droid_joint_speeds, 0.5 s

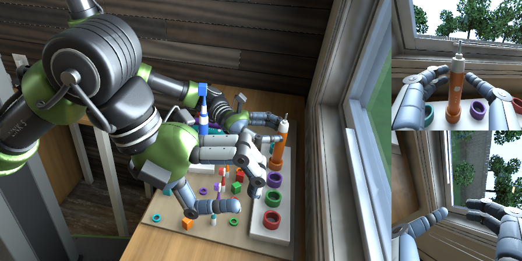R joints 10 -11 141 -1 -105 -3, 502 -299 341, 89 -15 -43, 43 -3 90, 29, tips 0 -24 129, 12 23 131, -12 23 131. L joints 3 4 64 100 -65 -23, 635 97 150, 94 -35 -1, -35 -94 0, 31, tips 0 25 145, 12 -23 146, -12 -23 147. Torso joints 763. Base. Camera 446 -545 623, -4 80 -60, 100 5 1

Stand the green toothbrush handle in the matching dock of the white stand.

[0.00, 0.00, 0.00, 0.00, 0.00, 0.00, 0.76, 0.000, 0.000, 0.000, 0.000, 0.000, 0.000, 0.000, 0.000, 0.000, 0.09, -0.19, 0.43, -0.36, 0.04, 0.53, 0.75, 0.000, 0.000, 0.000, 0.000, 0.000, 0.000, 0.000, 0.000, 0.000, 0.000, 0.000, 0.000, 0.000]
